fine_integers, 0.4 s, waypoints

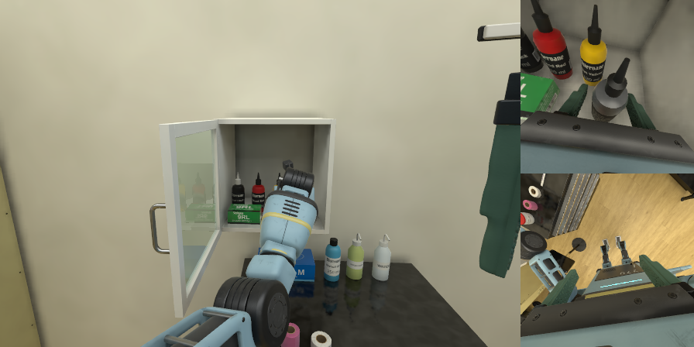R 299 19 525, 0 0 -100, 0 -100 0, 110. L 718 588 311, 58 60 -56, 71 -71 -2, 68. Camera 126 70 591, 65 73 -22, 75 -66 0
29867,1850,52496,-31399,19,-10,11000,71785,58840,31115,-22989,-9360,-12094,6804

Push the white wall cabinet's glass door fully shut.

29879,1852,52488,-31401,19,-8,11000,69789,56883,31281,-22985,-9358,-12093,6804
